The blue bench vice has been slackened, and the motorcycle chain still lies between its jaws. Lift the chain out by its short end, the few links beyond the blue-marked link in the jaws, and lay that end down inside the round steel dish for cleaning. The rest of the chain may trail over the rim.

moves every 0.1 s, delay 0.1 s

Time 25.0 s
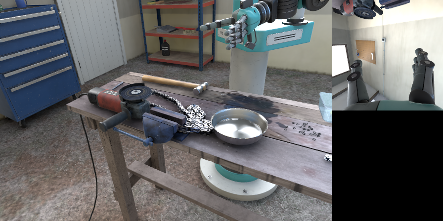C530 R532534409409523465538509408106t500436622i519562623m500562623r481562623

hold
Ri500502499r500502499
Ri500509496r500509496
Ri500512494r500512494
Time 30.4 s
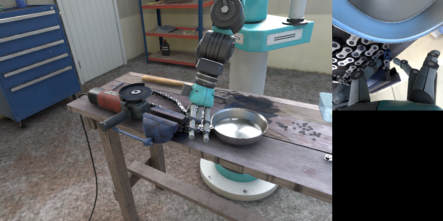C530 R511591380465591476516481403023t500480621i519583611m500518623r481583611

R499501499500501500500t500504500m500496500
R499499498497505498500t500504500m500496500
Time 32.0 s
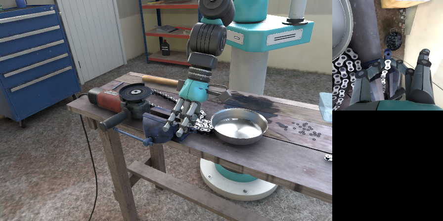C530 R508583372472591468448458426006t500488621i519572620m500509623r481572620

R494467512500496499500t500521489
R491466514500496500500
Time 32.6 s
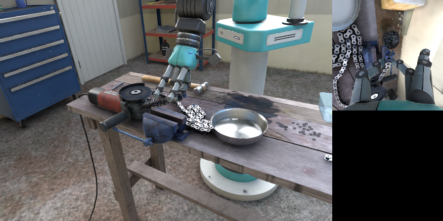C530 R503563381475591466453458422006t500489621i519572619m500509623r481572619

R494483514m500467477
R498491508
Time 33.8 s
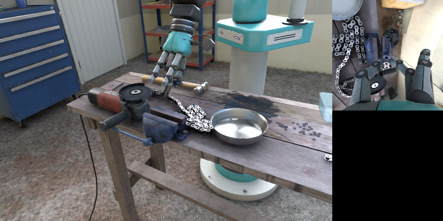C530 R501558385475591466454458422006t500487621i519572619m500508622r481572619

R527502503500495501500
R536504502500494501500
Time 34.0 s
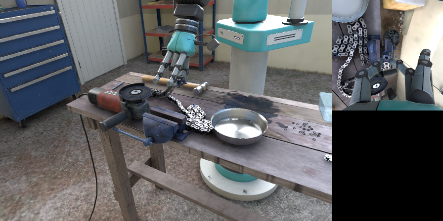C530 R505558386476591466456458421006t500487621i519573619m500508622r481573619

R541507498500494501500
R543510492500495501500
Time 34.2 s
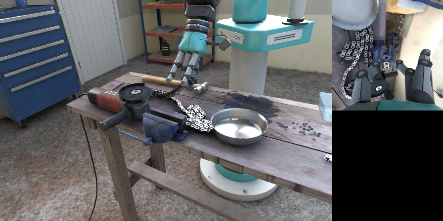C530 R513559387476590464460458419006t500487621i519573619m500508622r481573619

R543512486500496501500
R543514482500497501500
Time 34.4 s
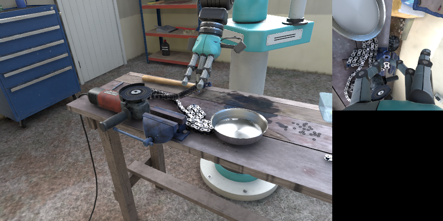C530 R522561385477590463463457418006t500487621i519573619m500508622r481573619

R542515481500498501500
R542514480499497501500
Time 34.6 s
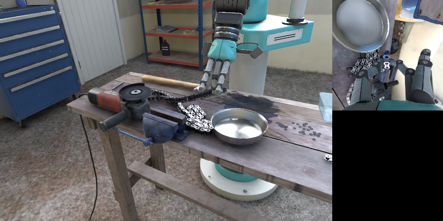C530 R531565381477590463465457417006t500487621i519573619m500508622r481573619

R538516482499496502500
R534521485500494502500
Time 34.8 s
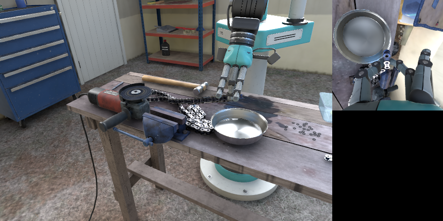C530 R539568378477590462467456416006t500488621i519573619m500508622r481573619

R523526492501491504500
R512529499501489505500t500523487m500470480
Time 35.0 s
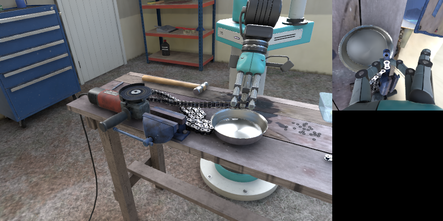C530 R546573375477589461472456415006t500488621i519573619m500508622r481573619

R504529505502488505500
R501526507502489505500
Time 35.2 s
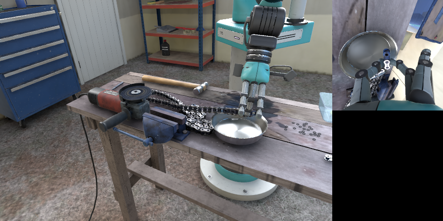C530 R548579375477589460481455413006t500488621i519573619m500509622r481573619

R501521507502490505500
R501517506502491504500
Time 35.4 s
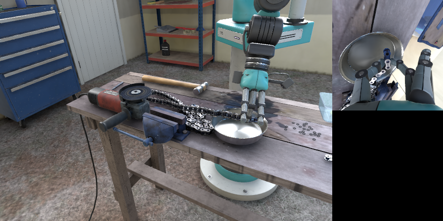C530 R548584377477588459490456411006t500489621i519573619m500509623r481573619

R501514506501492504500t500521488m500468478
R501512505501493503500
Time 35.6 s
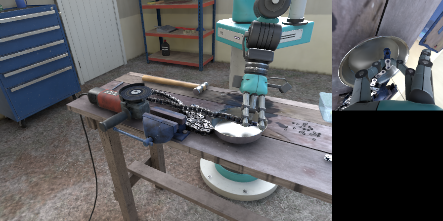C530 R548587378477588459496457410006t500489620i519573619m500509623r481573619

R501508504501495502500
R500503501
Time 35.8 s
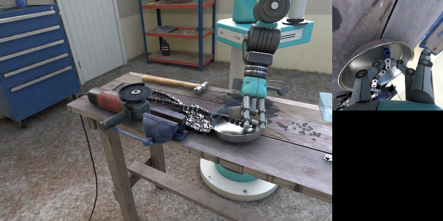C530 R548589379476588458502458409006t500489620i519573619m500509623r481573619

hold
hold
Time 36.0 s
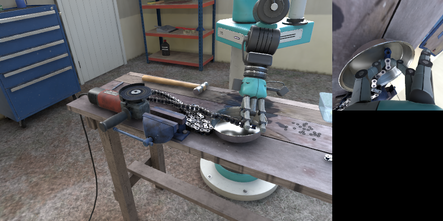C530 R548590379476588458503458409006t500489620i519573619m500509623r481573619

hold
hold
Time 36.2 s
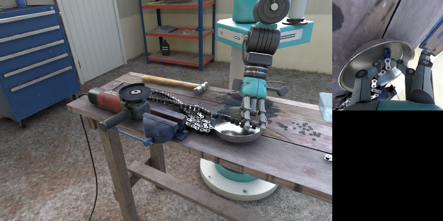C530 R548590379476588458503458409006t500489620i519573619m500509623r481573619

Rt500512495i500501499m500480490r500501499
R500500498t500501500i500501500m500498500r500501500
Rt500499500m500500501
